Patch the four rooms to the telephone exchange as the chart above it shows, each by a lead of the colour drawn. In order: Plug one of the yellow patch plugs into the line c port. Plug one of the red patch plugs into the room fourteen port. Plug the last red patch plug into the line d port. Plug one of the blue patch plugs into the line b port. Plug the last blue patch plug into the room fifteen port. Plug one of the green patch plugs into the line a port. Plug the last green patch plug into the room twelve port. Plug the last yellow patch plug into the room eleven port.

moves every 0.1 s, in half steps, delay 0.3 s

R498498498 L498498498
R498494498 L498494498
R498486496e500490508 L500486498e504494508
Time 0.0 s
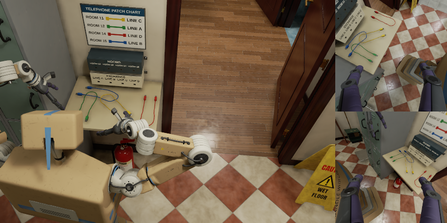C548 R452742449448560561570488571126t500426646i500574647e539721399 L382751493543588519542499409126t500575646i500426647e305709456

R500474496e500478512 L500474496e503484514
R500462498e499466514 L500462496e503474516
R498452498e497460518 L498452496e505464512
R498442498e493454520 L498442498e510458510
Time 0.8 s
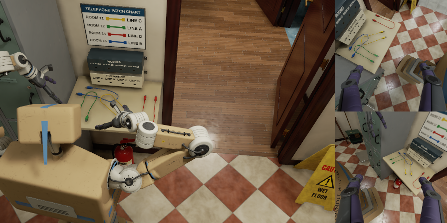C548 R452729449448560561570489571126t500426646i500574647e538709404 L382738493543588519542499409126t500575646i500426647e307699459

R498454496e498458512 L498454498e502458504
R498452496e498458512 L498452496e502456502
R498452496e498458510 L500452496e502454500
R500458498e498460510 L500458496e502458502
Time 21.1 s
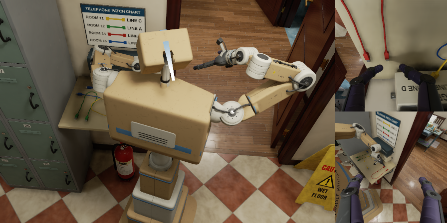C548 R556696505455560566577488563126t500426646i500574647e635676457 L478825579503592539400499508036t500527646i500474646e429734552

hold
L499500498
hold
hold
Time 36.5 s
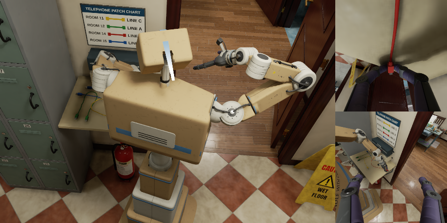C548 R555696505455560566577489563126t500426646i500574647e635677457 L497839582539589524447500585012t500514646i500485647e430740550

L507496496497506505500t500474485i500537476
L519486492493510511500i500536477
L533486494492518516500t500478488i500533480
L543492493490522522500t500482491i500528485
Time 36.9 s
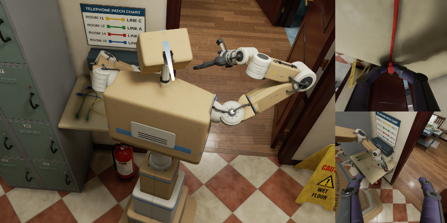C548 R555696505455560566577489563126t500426646i500574647e635677457 L497839581538590523449500586007t500512645i500487646e431739550

L548498492489524526500t500485493i500524488
L543504493492522525500t500482491i500528485
L526508494496514515500t500480490i500531482
L510514494t500477488i500535479
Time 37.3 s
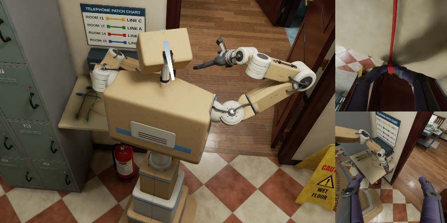C548 R555696505455560566577488563126t500426646i500574647e635676457 L505839580528595512462500592008t500511645i500487646e447737552

L497510497t500478488i500533480
Lt500484493i500525487
Lt500490496i500517493
L499498498
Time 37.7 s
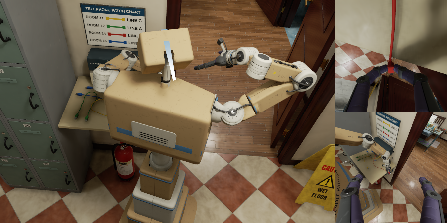C548 R556696504455560566577489563126t500426646i500574647e635676457 L509841579522597508467499595007t500511645i500487646e457738549

Lt500492497i500514495
Lt500497499i500506498
Lt500501500i500499500
Lt500502500i500497500
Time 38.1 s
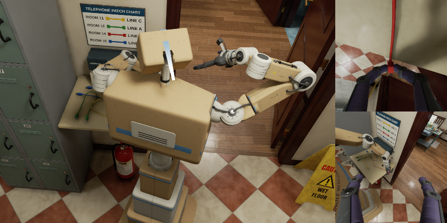C548 R556696505455560566577489563126t500426646i500574647e635676457 L509841580522597509467499595009t500512645i500487646e457738549

Lt500504499i500496499
Lt500512500i500488500
Li500490500
hold
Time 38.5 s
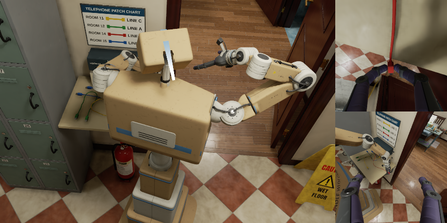C548 R556696505455560566577489563126t500426646i500574647e635676457 L509841579522597509467499595016t500516645i500483646e457738549

hold
hold
hold
L498494493509504506500
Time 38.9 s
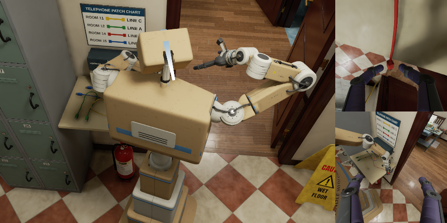C548 R556696505455560566577489563126t500426646i500574647e635676457 L509841580522597509467499594035t500526646i500474646e457738549

L499490487519508513500
L501486480530510518500
L500486477536510520500
L500486477538510520500
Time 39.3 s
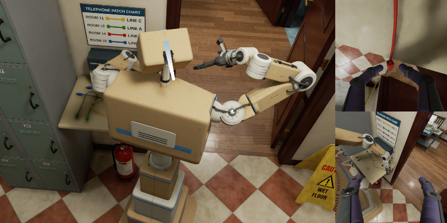C548 R556696505455560566577489563126t500426646i500574647e635676457 L508841579518597514470492595035t500526646i500474646e457737550

L497486479536510520500
L500486477536510520500
L499488479539508518500
L499488479537508516500
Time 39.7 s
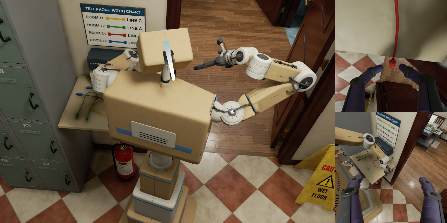C548 R556696504455560566577489563126t500426646i500574647e635676457 L508838575507592537480464591035t500526646i500474646e462736549

L499490481532506512500
L497490487523504508500
L498494491514502504500
L497496495508502502500
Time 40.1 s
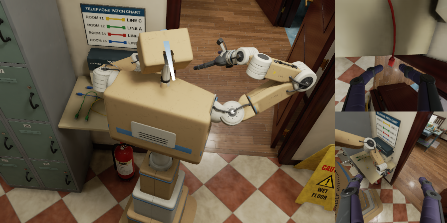C548 R556696504455560566577489563126t500426646i500574647e635676457 L509836572500581559490441580035t500526646i500474646e471740543

Le502512494
hold
hold
hold
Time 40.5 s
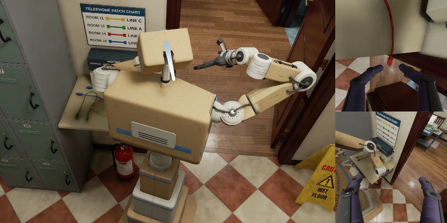C548 R556696505455560566577489563126t500426646i500574647e635676457 L509835571499577564493436576035t500526646i500474646e473742542

hold
L498504501503506511500
L499512504507512520500e518522478
L500518508510516525500e518532472
L496522514510514523500e514534471
L495526517508512519500e509530473
